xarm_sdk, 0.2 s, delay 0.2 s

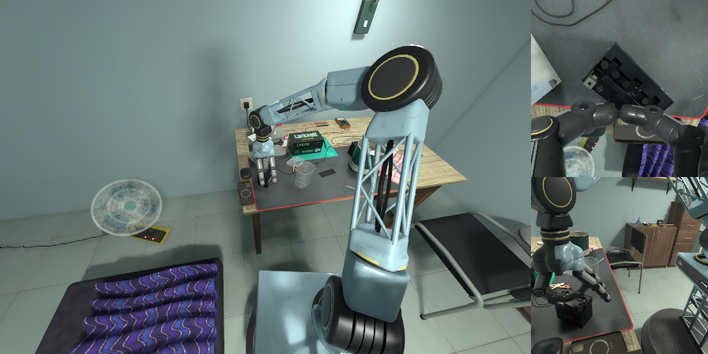R 670 240 846, -2 -1 -100, -96 -27 2, 1, tips 0 -14 158, 30 110 169, 0 10 160, -30 112 167. Base. Head 2 48. Camera 19 206 1498, 67 2 -74, 3 -100 0
arm.set_servo_cartesian([670.4, 240.4, 846.4, 178.7, 0.1, -74.1])
arm.set_gripper_position(7)
arm.move_thumb(0.0, -14.2, 157.8)
arm.move_index(30.3, 110.0, 168.5)
arm.move_middle(0.0, 10.2, 160.1)
arm.move_ring(-30.3, 111.8, 167.0)
base.move(0.0, 0.0, 0.0)
head.move(1.9, 48.1)

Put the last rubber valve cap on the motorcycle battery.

arm.set_servo_cartesian([669.1, 240.9, 854.4, 178.5, -12.4, -73.6])
arm.set_gripper_position(0)
arm.move_thumb(0.0, -11.9, 156.6)
arm.move_index(30.3, 108.4, 169.6)
arm.move_middle(0.0, 7.0, 158.7)
arm.move_ring(-30.3, 106.0, 170.9)
base.move(-0.1, 0.0, 0.0)
head.move(2.0, 48.1)
